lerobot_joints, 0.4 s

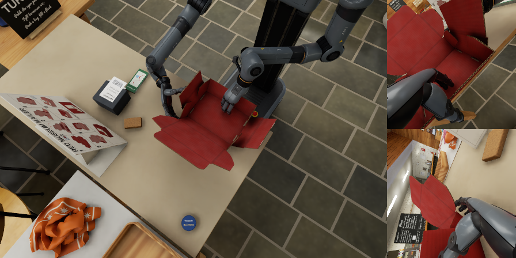R joints 24 18 -4 56 105 -65 25, 617 -105 895, -12 97 21, 83 21 -51, 96, tips 17 -28 115, 31 120 114, 6 121 116, -19 119 114. L joints -1 12 -43 108 -9 -77 38, 439 43 828, -16 3 -99, -98 14 16, 66, tips 17 -11 126, 28 -91 127, 6 -96 125, -17 -95 121. Torso joints 740. Base. Camera 930 245 1821, -26 -24 -93, -61 79 -4
{"right_j1.pos": 24.2, "right_j2.pos": 17.8, "right_j3.pos": -4.0, "right_j4.pos": 55.9, "right_j5.pos": 105.4, "right_j6.pos": -64.8, "right_j7.pos": 25.1, "right_grip.pos": 100, "right_thumb_x.pos": 16.9, "right_thumb_y.pos": -27.5, "right_thumb_z.pos": 114.6, "right_index_x.pos": 30.7, "right_index_y.pos": 120.4, "right_index_z.pos": 113.6, "right_middle_x.pos": 5.6, "right_middle_y.pos": 120.8, "right_middle_z.pos": 115.5, "right_ring_x.pos": -19.2, "right_ring_y.pos": 118.8, "right_ring_z.pos": 113.5, "left_j1.pos": -1.1, "left_j2.pos": 12.0, "left_j3.pos": -43.4, "left_j4.pos": 108.0, "left_j5.pos": -9.1, "left_j6.pos": -76.7, "left_j7.pos": 37.5, "left_grip.pos": 69, "left_thumb_x.pos": 17.4, "left_thumb_y.pos": -10.5, "left_thumb_z.pos": 126.3, "left_index_x.pos": 27.5, "left_index_y.pos": -90.7, "left_index_z.pos": 126.8, "left_middle_x.pos": 5.6, "left_middle_y.pos": -95.9, "left_middle_z.pos": 125.0, "left_ring_x.pos": -16.9, "left_ring_y.pos": -95.3, "left_ring_z.pos": 121.1, "t1.pos": 739.9, "forward.pos": 0.0, "left.pos": 0.0, "turn_left.pos": 0.0}

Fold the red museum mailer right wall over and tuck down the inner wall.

{"right_j1.pos": 22.0, "right_j2.pos": 18.4, "right_j3.pos": -4.7, "right_j4.pos": 60.1, "right_j5.pos": 104.5, "right_j6.pos": -64.5, "right_j7.pos": 24.6, "right_grip.pos": 100, "right_thumb_x.pos": 16.6, "right_thumb_y.pos": -19.9, "right_thumb_z.pos": 118.9, "right_index_x.pos": 30.7, "right_index_y.pos": 117.3, "right_index_z.pos": 115.7, "right_middle_x.pos": 5.6, "right_middle_y.pos": 118.8, "right_middle_z.pos": 116.4, "right_ring_x.pos": -18.7, "right_ring_y.pos": 117.1, "right_ring_z.pos": 114.8, "left_j1.pos": 0.1, "left_j2.pos": 11.9, "left_j3.pos": -43.2, "left_j4.pos": 106.6, "left_j5.pos": -8.3, "left_j6.pos": -76.6, "left_j7.pos": 37.7, "left_grip.pos": 77, "left_thumb_x.pos": 17.3, "left_thumb_y.pos": -4.1, "left_thumb_z.pos": 124.9, "left_index_x.pos": 28.0, "left_index_y.pos": -92.2, "left_index_z.pos": 125.9, "left_middle_x.pos": 5.6, "left_middle_y.pos": -94.7, "left_middle_z.pos": 125.1, "left_ring_x.pos": -16.9, "left_ring_y.pos": -91.9, "left_ring_z.pos": 121.1, "t1.pos": 740.0, "forward.pos": 0.0, "left.pos": 0.0, "turn_left.pos": 0.0}
